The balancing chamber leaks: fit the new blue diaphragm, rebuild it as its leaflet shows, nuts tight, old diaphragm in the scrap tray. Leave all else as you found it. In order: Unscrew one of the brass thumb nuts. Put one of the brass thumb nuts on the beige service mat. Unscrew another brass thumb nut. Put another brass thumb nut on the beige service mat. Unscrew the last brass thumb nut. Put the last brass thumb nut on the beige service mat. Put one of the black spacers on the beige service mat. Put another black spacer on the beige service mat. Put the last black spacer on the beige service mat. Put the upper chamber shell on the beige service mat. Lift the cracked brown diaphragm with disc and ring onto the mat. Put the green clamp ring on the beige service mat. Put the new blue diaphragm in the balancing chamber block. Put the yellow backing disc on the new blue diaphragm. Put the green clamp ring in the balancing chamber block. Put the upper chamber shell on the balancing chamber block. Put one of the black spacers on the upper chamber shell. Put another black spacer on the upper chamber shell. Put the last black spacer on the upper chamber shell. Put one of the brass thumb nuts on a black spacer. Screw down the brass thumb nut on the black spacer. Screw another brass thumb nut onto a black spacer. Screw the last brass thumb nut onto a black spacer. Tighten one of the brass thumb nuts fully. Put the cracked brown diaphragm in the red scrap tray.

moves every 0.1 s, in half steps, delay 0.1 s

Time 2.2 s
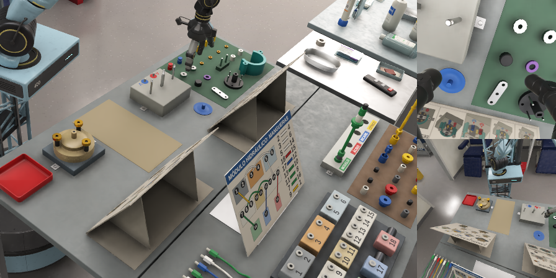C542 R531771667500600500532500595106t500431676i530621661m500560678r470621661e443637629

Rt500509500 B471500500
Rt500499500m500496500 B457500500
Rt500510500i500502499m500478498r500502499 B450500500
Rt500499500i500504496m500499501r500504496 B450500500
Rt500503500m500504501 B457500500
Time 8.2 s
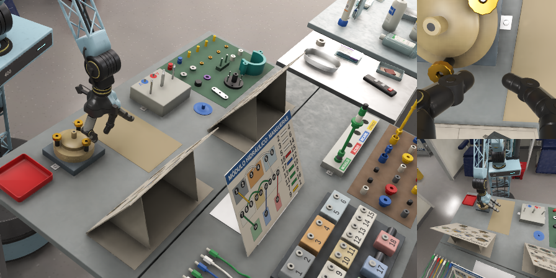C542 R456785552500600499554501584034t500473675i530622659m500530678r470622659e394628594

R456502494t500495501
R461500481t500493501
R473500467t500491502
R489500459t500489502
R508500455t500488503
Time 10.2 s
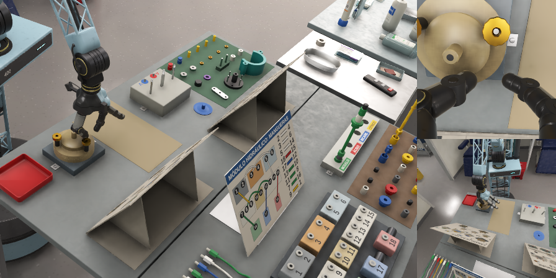C542 R448785551500600500555501584031t500476674i530622659m500530678r470622659e389626595

R508502455t500488503
R526500457t500488502
R540502468t500495501
R542500487
R538498505t500502499
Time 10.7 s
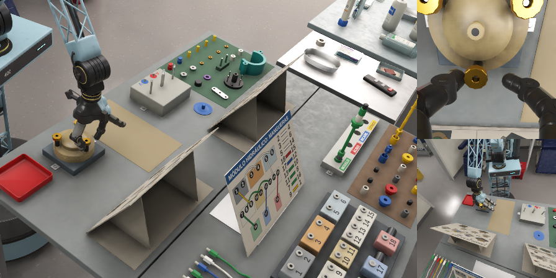C542 R452785542500600500555500583047t500461677i530622659m500530678r470622659e392628590

R533498518t500504499
R522500530t500506499
R508500539t500508499
R491500541t500509498
R470500540t500509498
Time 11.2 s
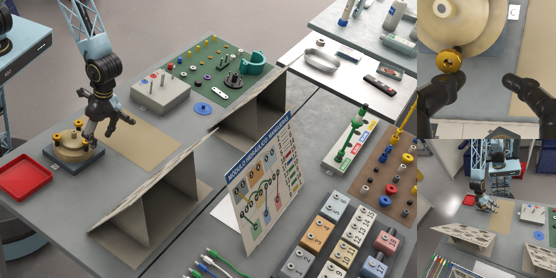C542 R459785547500600499554500584043t500464677i530622659m500530678r470622659e395629592

R456502529t500504499
R452502514
R456502494t500497501
R461500481t500494502
R473502467t500492502
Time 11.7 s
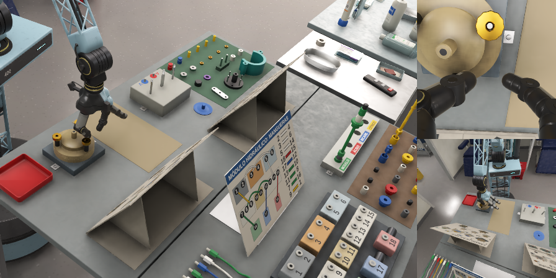C542 R450785552500600499555501584032t500475674i530622659m500530678r470622659e390626595

R487502458t500489503
R506500454t500488503
R527500455t500488503
R542502469t500494501
R542500487t500499500e528514496
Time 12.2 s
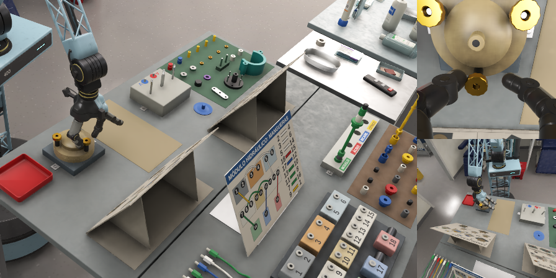C542 R450785543500600500556500583046t500462677i530622659m500530678r470622659e390627591

R536498504t500502499
R533498516t500504499
R520500513t500506499
Rt500508499
R498500502t500508499
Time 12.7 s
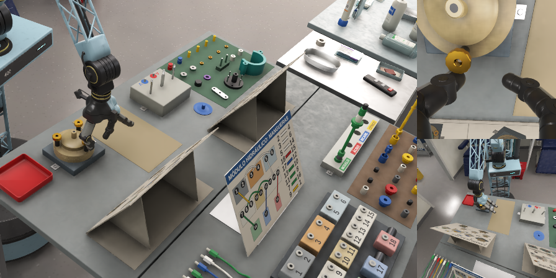C542 R458785544500600500555501584046t500461677i530622659m500530678r470622659e396630591

Rt500507499
R497500503t500506499
R500502518t500505499
R499502533
R489500539t500503499
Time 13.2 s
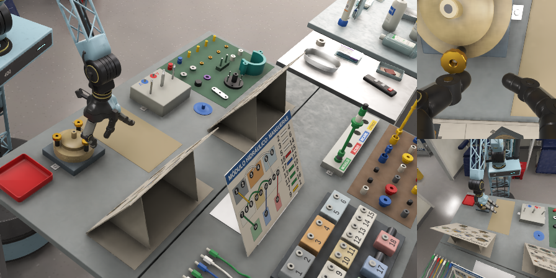C542 R459785546500600500555500584038t500469676i530622659m500530678r470622659e396630592

R473500537
R462500524t500499500
R456502513t500496501
R456502496t500494501
R461502481t500492502
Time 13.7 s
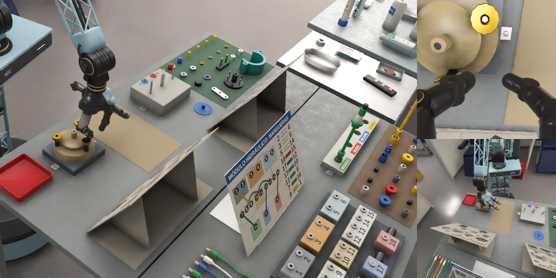C542 R452785553500600499555501584033t500474674i530622659m500530678r470622659e391627596

R473502467t500491502
R489500457t500489503
R506500454t500488503
R526500457t500489502
R540502470
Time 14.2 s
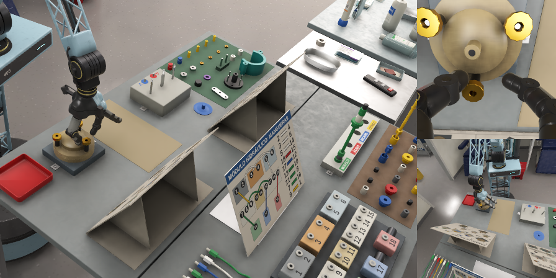C542 R448784545500600500556500583044t500463677i530622659m500530678r470622659e389627593

R540500487t500501500
R536500502t500503500
R533500516t500505500
R524498530t500507499
R508498539t500508499
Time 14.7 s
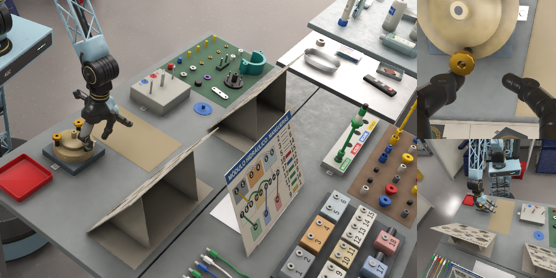C542 R458785544500600500555500583047t500460677i530622659m500530678r470622659e395630590

R489500540t500509498
R470502540t500508498
R456500531t500503499
R452502514t500499501
R456502494t500496501
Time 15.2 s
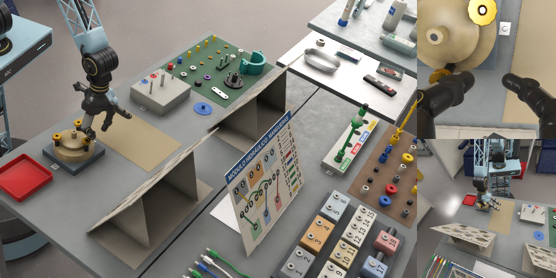C542 R454784553500600499554501584034t500473674i530623659m500530678r470623659e392627595

R464502479t500494502
R475502468t500492502
R489500459t500490502
R508500457t500491502
R526500459t500493501
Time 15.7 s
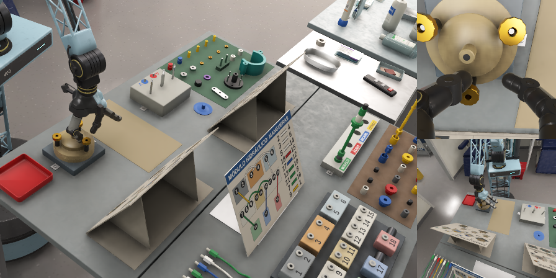C542 R447784547500600500556500583041t500467676i530623659m500530678r470623659e388626594

R537502474
R540502489t500502500
R538500505t500504500e526510504
R533500518t500505500
R522500532t500506499
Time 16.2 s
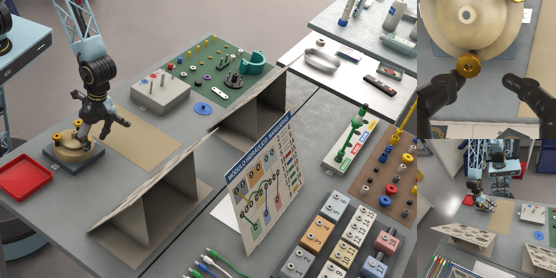C542 R456784543500600500555500583045t500462677i530623659m500530678r470623659e394629590

R506500538t500506499
R489500539t500505499
R477500536
R483496529
R493490521
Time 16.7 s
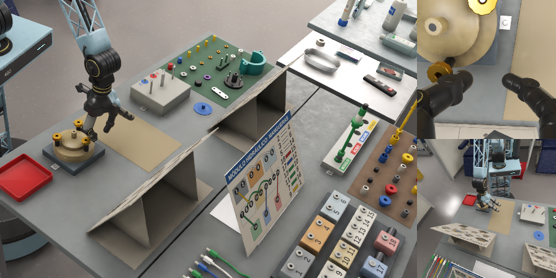C542 R457784552500600499555501584037t500471675i530623659m500530678r470623659e394628595

R472492516t500498500
R439496509t500498500
R430498476t500498500
R449500443
R490502428
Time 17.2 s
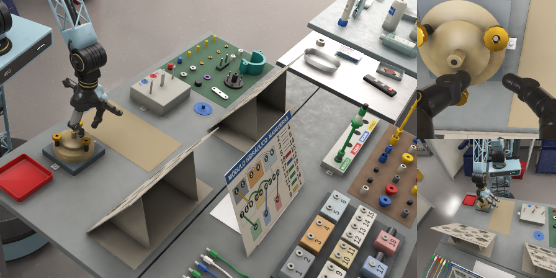C542 R445783551500600499555500584039t500468676i530623659m500530678r470623659e387624597

R523500434
R527500461
R511500486
hold
hold
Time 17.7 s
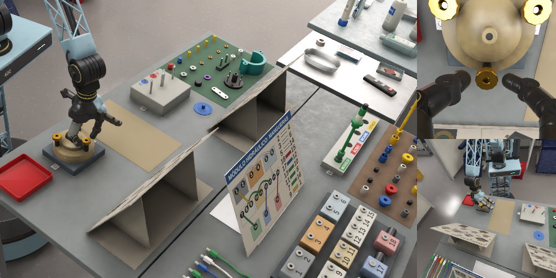C542 R448783540500600500555500583039t500468676i530623659m500530678r470623659e389627590

R500502500t500501500i500502498m500499500r500502498
R500502500t500504500m500496500
R500502500
Rt500504500m500496500
Rt500504500m500496500
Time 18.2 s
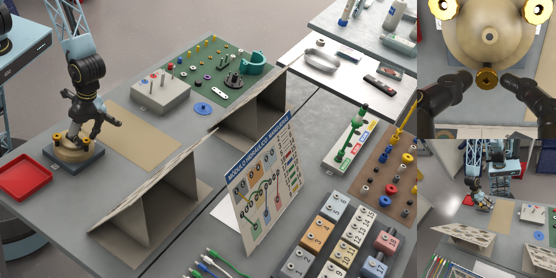C542 R448783540500600500555500583033t500471676i530622660m500527678r470622660e389627590

Rt500504500m500496500
Rt500504500m500496500
Rt500499500m500500501
Rt500506498i500501499m500490497r500501499
Rt500513495i500498502m500479492r500498502
R500496500t500519493i500494505m500471487r500494505
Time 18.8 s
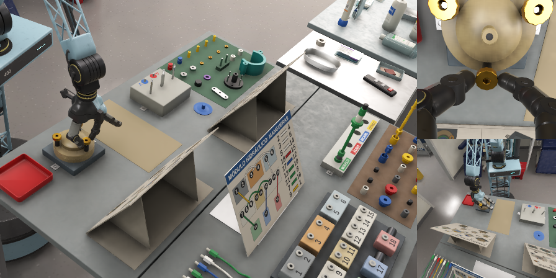C542 R448783540500600500555500583026t500474675i530621660m500524678r470621660e389627590

R498478500i500492506m500473488r500492506
R503462505500504500500t500518494i500492506m500472489r500492506
R528470531500522500500i500494504r500494504
R556492558500542500500i500498501r500498501
R577508577500554500500m500472488
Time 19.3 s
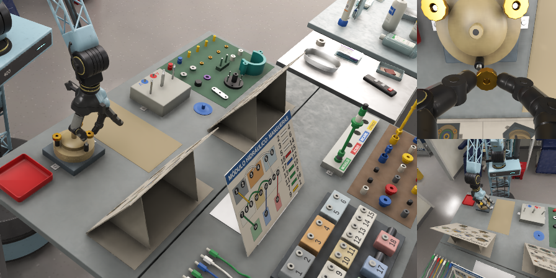C542 R452778544500600500564500577024t500476675i530607671m500523678r470607671e387625594

R579516584502558500500
R579526584502558500500i500504498r500504498e562522543
R576542579500556500500
R564564568500548500500
R548582550500536498500
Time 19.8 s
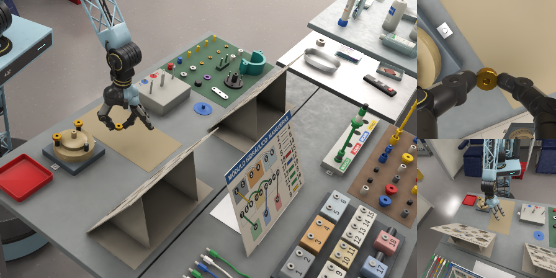C542 R473785565499600500594501534024t500476675i530607671m500523678r470607671e403630604

R526582529500522498500i500499500r500499500
R512570511
R502552502i500497502r500497502
R500540498500500498500i500495503r500495503
R500520500
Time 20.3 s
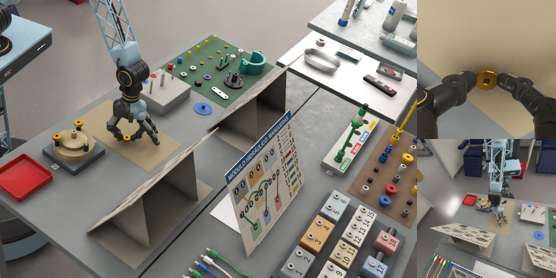C542 R478804571499600500598501520023t500476675i530606671m500523678r470606671e418641605

R498506500i500498501r500498501
Ri500499500r500499500
hold
Rt500513496i500499500m500479492r500499500
Rt500504499m500492498
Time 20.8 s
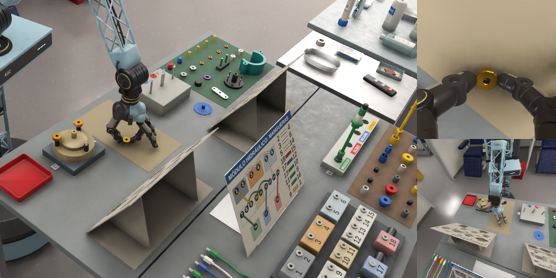C542 R478806571499600500598501520024t500476675i530601674m500523678r470601674e420642604

R500498500t500499500i500501500m500501500r500501500
hold
hold
Rt500499500m500500499
R500494500t500497500m500502500
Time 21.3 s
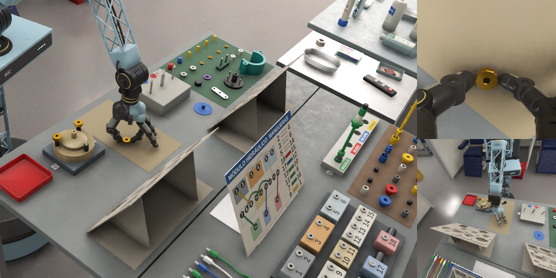C542 R478805571499600500598500520028t500474676i530602673m500525678r470602673e420642604

R500472500t500494500i500507495m500506500r500507495
R496444499t500494500i500513492r500513492
R479416495500504500500t500496500i500514491m500504500r500514491
R457402490500508500500i500514490r500514490
R426412483500514500500i500509493r500509493
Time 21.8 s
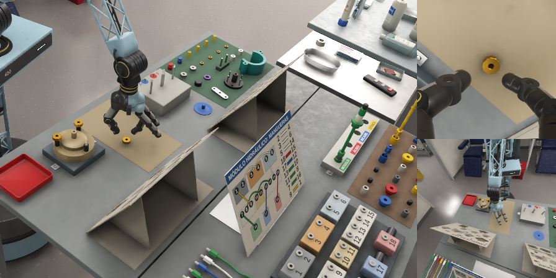C542 R475792570500600500598500518039t500468676i530616665m500531678r470616665e412636606

R401430477502518500500
R387446474502520502500i500504496r500504496
R382456471500522502500i500503497r500503497
R387470474500522502500
R401484477502520502500
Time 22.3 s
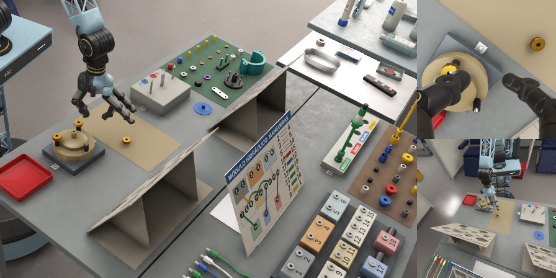C542 R448775564501600500600499501040t500468676i530623658m500531678r470623658e385622609

R440516486
R479548495
R500562500e558518489
R505552497
R516528483
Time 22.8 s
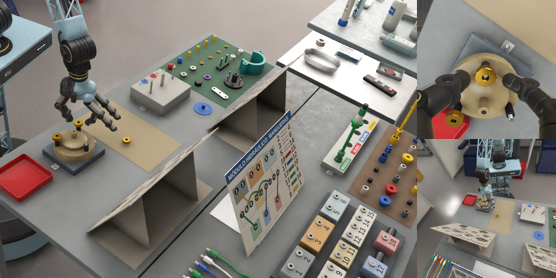C542 R437783562500600501600500494040t500468676i530624657m500531678r470624657e383621608

R532510468
R539500466
R540498478
R540500497t500506499
R540500511
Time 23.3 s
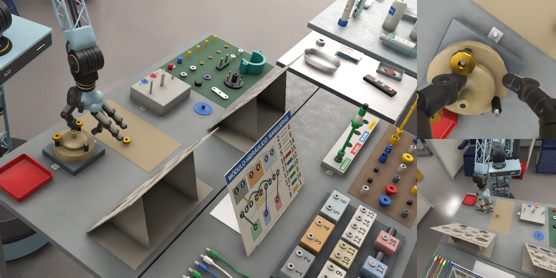C542 R445786555499600501600501495045t500463676i530624657m500531678r470624657e392625604

R532498530t500507499
R521498542t500505499
R503500548t500502500
R488502544t500498501
R474502535t500496501
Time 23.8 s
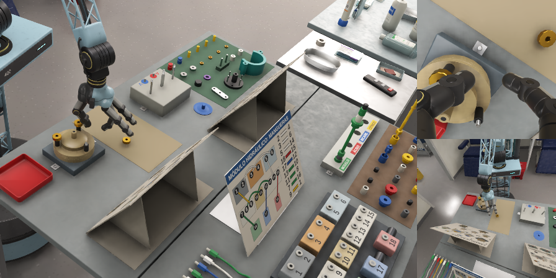C542 R451785563500600500600500495034t500474674i530624657m500531678r470624657e394626607

R464500523t500493502
R460500505t500491502
R457502490t500489502
R465500472t500488503
R477500456t500488502
